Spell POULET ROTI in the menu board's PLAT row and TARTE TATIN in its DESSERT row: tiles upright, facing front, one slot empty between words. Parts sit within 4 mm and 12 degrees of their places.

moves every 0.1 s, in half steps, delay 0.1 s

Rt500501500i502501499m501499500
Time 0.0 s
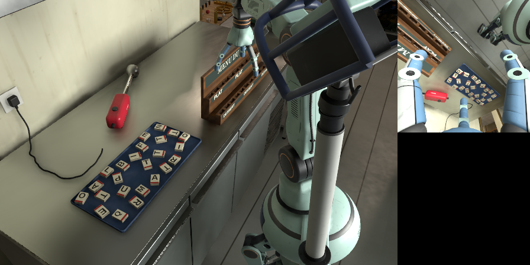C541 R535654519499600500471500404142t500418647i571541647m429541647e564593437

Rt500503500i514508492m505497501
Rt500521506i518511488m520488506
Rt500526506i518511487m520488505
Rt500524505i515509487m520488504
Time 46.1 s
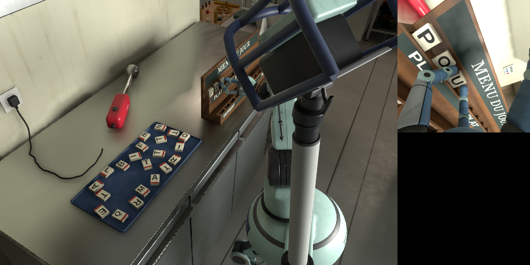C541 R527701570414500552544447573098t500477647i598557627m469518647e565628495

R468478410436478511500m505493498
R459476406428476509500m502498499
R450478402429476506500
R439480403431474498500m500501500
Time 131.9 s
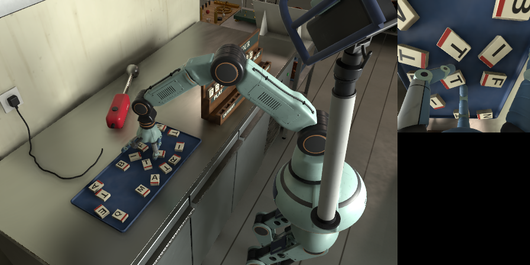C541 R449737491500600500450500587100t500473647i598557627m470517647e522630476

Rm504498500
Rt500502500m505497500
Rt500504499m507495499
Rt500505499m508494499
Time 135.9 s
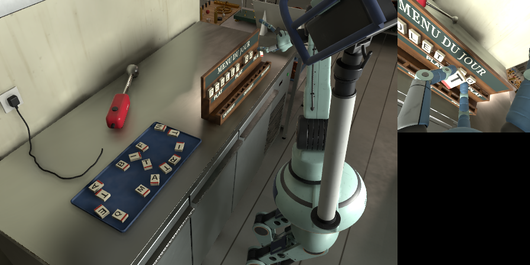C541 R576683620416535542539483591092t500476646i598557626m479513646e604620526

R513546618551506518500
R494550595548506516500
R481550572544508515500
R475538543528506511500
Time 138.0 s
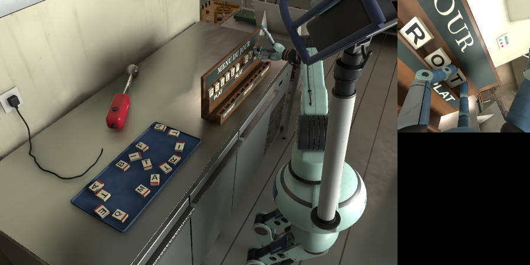C541 R575702648415499553546450573092t500476646i598557627m479513646e607654547

hold
hold
Rt500497500m490506500
Rt500495500m489506499
Rt500494500m490506499
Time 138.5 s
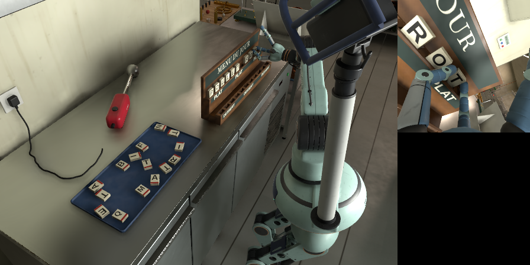C541 R575702648415499553546450573095t500475646i598557627m475515646e607654547

Rt500497500m494503500
Rt500501500m500500501
Rt500504500m503498501
Rt500503500
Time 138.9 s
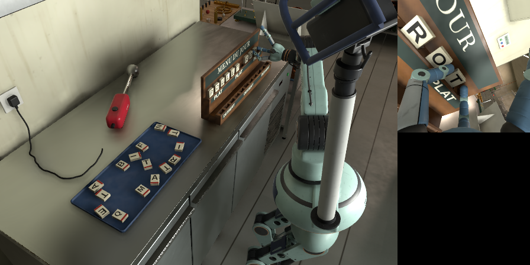C541 R575702648415499553546450573103t500471646i598557627m468519646e607654547

hold
hold
hold
R506498493498502500500
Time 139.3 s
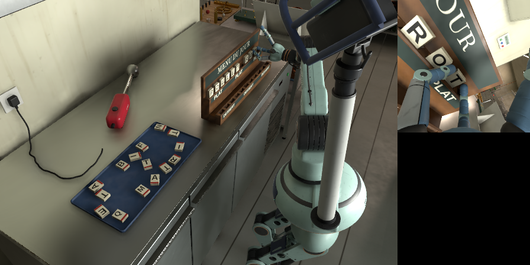C541 R575702648415499553546450573099t500474646i598557627m471517646e607654547

R510498482494502501500m499500500
R512496460484500500500
R507496436474498498500
R495490410462490495500
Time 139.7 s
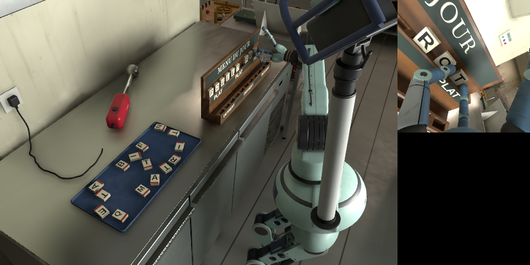C541 R577702640416506553547458578099t500474646i598557627m471517646e607644542

R479488388453484491500
R468484375451480488500
R459480371454480487500
R450478373458478486500
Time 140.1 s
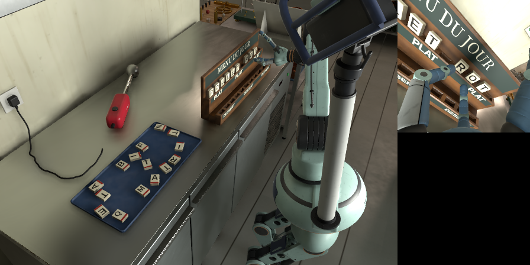C541 R570699614412527538535484592099t500474646i598557627m470517646e603624530

R446476374461476482500
R441476377466474479500
R434476379468472478500
R427476382471468475500
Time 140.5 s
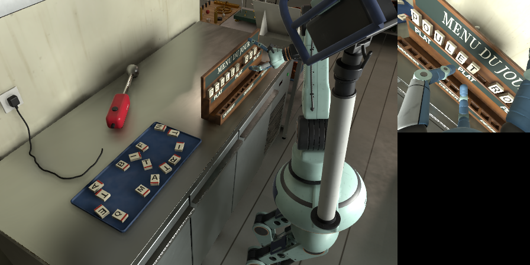C541 R560695590412544517520503598099t500474646i598557627m470517646e596613519

R423478385476466472500
R416480387481462469500
R413484393485460468500
R407488398489458467500
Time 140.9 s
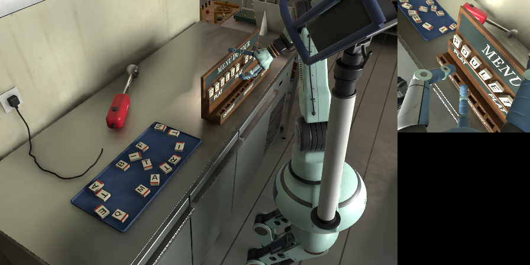C541 R541692562425565485495518598099t500474646i598557627m470517646e583602501

R406494403493456470500
R403498409497456470500
R399504414501456471500
R396508418504456474500
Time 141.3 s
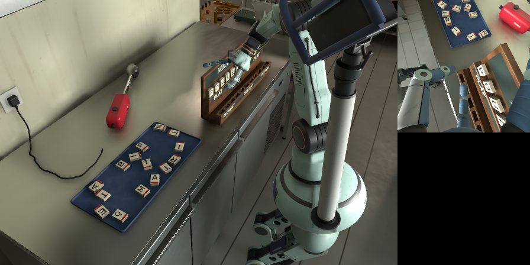C541 R521692541451579463470524592099t500474646i598557627m470517646e573600492

R394512417506456477500
R393516421509456480500
R391520424511458480500
R388526426512462482500
